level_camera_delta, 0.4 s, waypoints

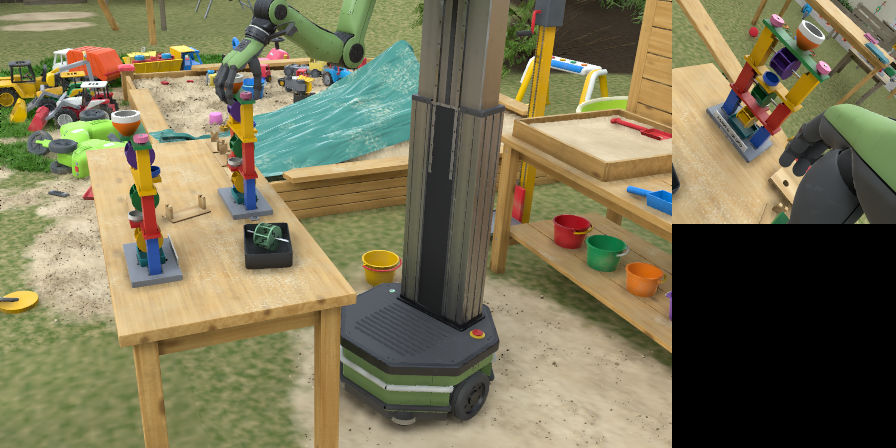R -223 445 1717, 0 100 0, -74 0 -67, 65, tips 16 8 124, 21 88 125, 4 88 125, -12 89 121. Base. Camera 776, 1 42 91, 100 -1 0

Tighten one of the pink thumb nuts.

R485500537500515500502t499499500i500500500m500500500r500500500 B500500500
